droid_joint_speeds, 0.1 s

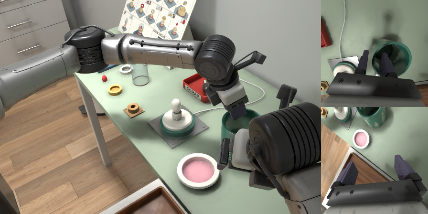R joints 58 30 -41 121 -107 101 30, 470 -93 205, 23 42 -88, 70 -70 -16, 94. L joints 80 28 -80 90 67 -81 -136, 623 100 116, 33 -9 -94, -29 -96 -1, 31. Torso joints 334. Base. Camera 184 -305 635, 37 66 -65, 83 -55 -9

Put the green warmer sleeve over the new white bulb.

[0.00, 0.00, 0.00, 0.00, 0.00, 0.00, 0.00, 0.00, -0.08, -0.01, -0.03, -0.05, -0.07, 0.08, -0.02, 0.67, 0.000, 0.000, 0.000, 0.00]
